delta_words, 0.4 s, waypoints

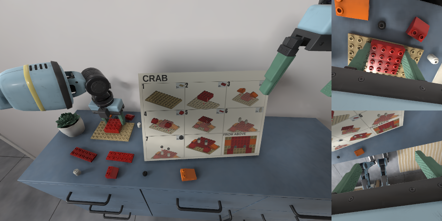R 256 130 203, 0 100 0, 100 0 -5, 110. L -225 409 369, 0 100 9, 100 1 -7, 62. Base. Camera 437, 0 68 73, 100 0 0

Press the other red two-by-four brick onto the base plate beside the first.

R down 1 away 2 tipaway 0 L down 6 near 1 tipaway 0 close 13
